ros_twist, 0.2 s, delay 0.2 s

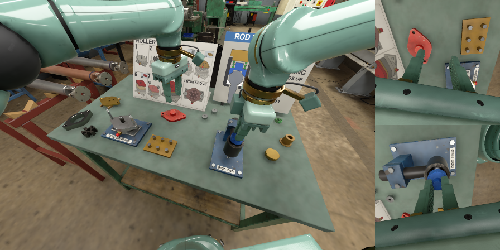R 377 -184 156, 0 0 -100, -95 32 0, 15. L 563 -17 171, 0 1 -100, -72 69 0, 43. Base. Camera 183 -11 424, 67 -10 -73, -14 -99 0

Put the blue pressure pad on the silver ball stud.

right_twist: {linear: {x: 0.000, y: -0.001, z: -0.034}, angular: {x: -0.01, y: -0.03, z: 0.00}}
right_gripper: {position: 0.000}
left_twist: {linear: {x: 0.000, y: 0.000, z: 0.000}, angular: {x: 0.00, y: 0.00, z: 0.00}}
left_gripper: {position: 0.043}
cmd_vel: {linear: {x: 0.000, y: 0.000}, angular: {z: 0.00}}
